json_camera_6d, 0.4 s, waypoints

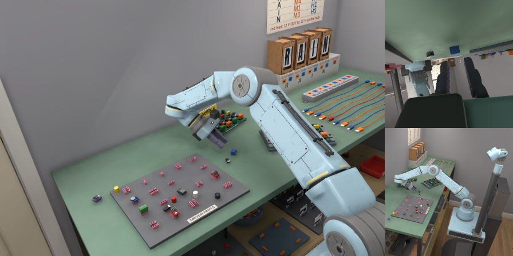R 97 55 1024, 75 66 -1, 43 -47 77, 24. Base. Camera 577, -8 -88 -47
{"arm": {"position": [0.097, 0.055, 1.024], "rotation": [-0.510, 0.584, 0.632, 0.426, -0.467, 0.775], "gripper": 0.024}, "base": [0.000, 0.000, 0.000]}

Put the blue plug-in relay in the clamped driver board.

{"arm": {"position": [0.127, 0.080, 1.027], "rotation": [-0.507, 0.595, 0.624, 0.428, -0.455, 0.781], "gripper": 0.024}, "base": [0.000, 0.000, 0.000]}
